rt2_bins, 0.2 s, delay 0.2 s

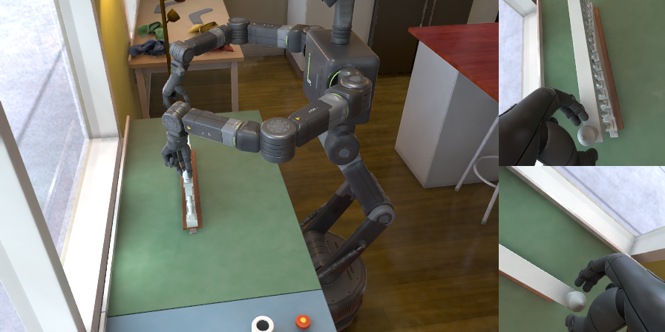R 539 -216 1031, -38 2 -93, 92 -3 -38, 40, tips 15 19 125, 24 74 126, 7 74 125, -10 40 66, -21 39 59. L 538 221 1030, -16 34 -92, -37 85 38, 40, tips 15 -19 124, 23 -74 125, 7 -74 125, -10 -40 66, -22 -39 59. Base. Camera 513 1375 1893, -12 -80 -59, -99 15 0

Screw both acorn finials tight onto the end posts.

0 128 130 128 129 127 200 147 128 128 128 128 128 128 128 128 128 128 128 128 128 128 128 128 129 128 128 128 202 148 128 128 128 128 128 128 128 128 128 128 128 128 128 128 128 128 128 128
